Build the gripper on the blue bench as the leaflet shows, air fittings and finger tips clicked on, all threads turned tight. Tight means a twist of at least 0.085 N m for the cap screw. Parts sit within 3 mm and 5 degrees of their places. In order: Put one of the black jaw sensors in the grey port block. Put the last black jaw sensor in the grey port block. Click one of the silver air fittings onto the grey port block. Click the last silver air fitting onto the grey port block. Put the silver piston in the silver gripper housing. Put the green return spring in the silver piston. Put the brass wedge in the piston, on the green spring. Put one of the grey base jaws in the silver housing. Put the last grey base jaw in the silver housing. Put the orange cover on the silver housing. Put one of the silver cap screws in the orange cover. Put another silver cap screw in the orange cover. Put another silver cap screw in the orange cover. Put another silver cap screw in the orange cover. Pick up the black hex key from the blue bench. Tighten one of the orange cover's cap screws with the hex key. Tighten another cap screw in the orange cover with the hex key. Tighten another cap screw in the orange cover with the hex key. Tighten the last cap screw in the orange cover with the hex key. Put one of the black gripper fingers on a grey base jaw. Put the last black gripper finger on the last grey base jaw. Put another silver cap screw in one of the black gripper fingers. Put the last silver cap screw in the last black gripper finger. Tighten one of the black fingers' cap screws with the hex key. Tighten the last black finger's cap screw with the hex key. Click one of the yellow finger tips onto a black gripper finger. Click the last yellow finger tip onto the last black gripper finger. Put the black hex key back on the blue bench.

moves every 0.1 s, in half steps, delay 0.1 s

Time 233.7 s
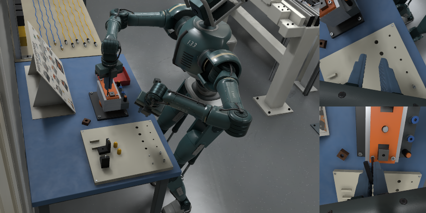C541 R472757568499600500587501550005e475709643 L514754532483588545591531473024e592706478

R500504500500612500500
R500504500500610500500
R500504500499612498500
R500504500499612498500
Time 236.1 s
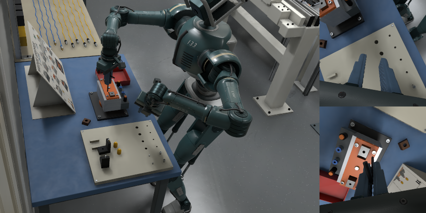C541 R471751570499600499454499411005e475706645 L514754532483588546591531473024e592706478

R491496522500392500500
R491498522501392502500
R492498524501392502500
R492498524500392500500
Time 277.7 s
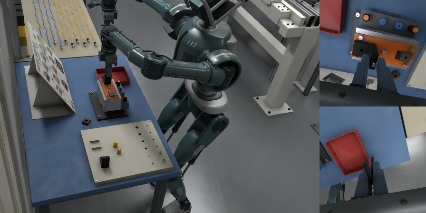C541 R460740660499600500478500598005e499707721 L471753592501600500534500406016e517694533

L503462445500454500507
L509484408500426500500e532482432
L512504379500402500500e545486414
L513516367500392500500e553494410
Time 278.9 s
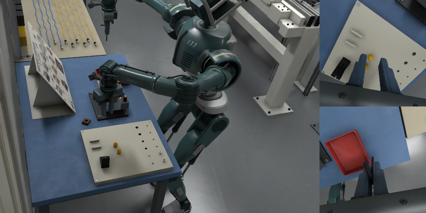C541 R460740660499600500478500598005e499707721 L477755522500600501570499571023e546692494

L513536372499394498500e530522475
L510546384498404501500e522522482
L508550402498418501500
L506546441498450501500
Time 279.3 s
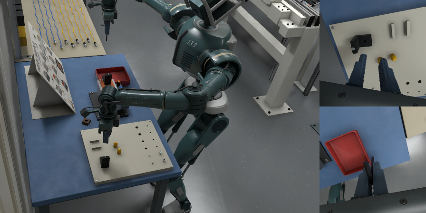C541 R460740660499600500478500598005e499707721 L479763494500600501497499600023e553696488

L502538477498480501500
L500522496
hold
hold
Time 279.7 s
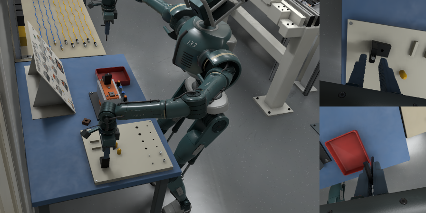C541 R460740660499600500478500598005e499707721 L480771486500600500474499597023e553700487

hold
L500508500500500500500
L500516500
L500526500
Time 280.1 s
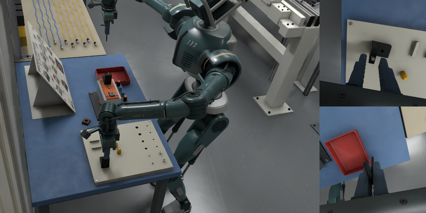C541 R460740660499600500478500598005e499707721 L480773486500600500474500597023e553700487

L498532501
L500534500
L500532500
L500522500
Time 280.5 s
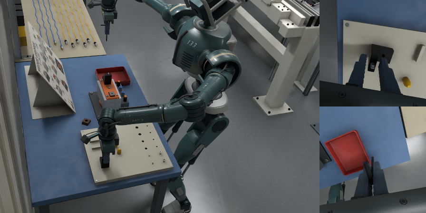C541 R460740660499600500478500598005e499707721 L480780486500600500474500597023e552703487

L500510500500498500477
L500504500
hold
hold
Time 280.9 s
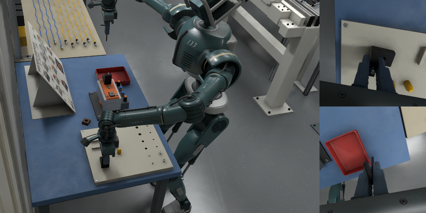C541 R460740660499600500478500598005e499707721 L480782486500600500473499596012e552705488

hold
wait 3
L501480502500502500500e498484501
L499460507500508500500
L497444538500534500500
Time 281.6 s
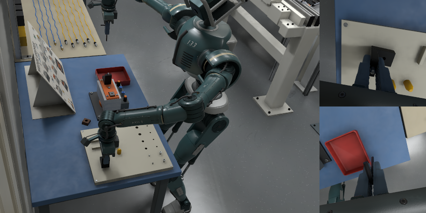C541 R460740660499600500478500598005e499707721 L480781486500600500474500597011e552704488

L497440569500566500500
L496446592500588500500
L494454607500602500500e485472514
L495462613500606500500e474476520
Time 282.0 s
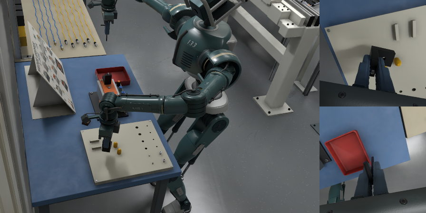C541 R460740660499600500478500598005e499707721 L479768499500600500518500598011e552698488

L494464615500606500500e467484524
L495468613499608498500e465486527
L495468613502608499500e459482534
L494470611502606499500
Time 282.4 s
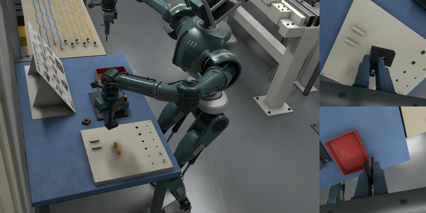C541 R460740660499600500478500598005e499707721 L478760524500600499585501553011e546694493

L494472611500606500500
L495474613500608500500e452494547
L494474611500606500500e451490554
L495476613500606500500e452496559
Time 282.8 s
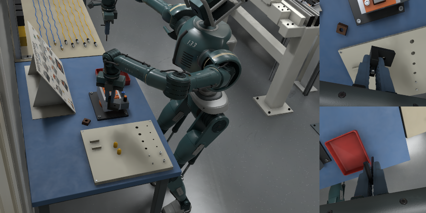C541 R460740660499600500478500598005e499707721 L477754549500600500597500475011e536691503

L496484610502604499500e453500562
L495498595502590499500e461504556
L496508574501572502500e467510549
L497520542501542502500e482514525
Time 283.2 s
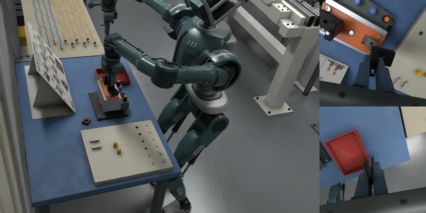C541 R460740660499600500478500598005e499707721 L476751573501600500552500415011e526691516

L499528516500516500500
L499518503500504500500
L500506500
hold
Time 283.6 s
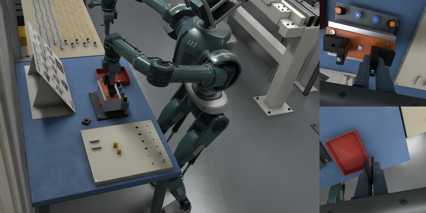C541 R460740660499600500478500598005e499707721 L476756578500600500534500406011e523694520

hold
L502500504489500505500
L505502509479500511500
L505504509479500511500
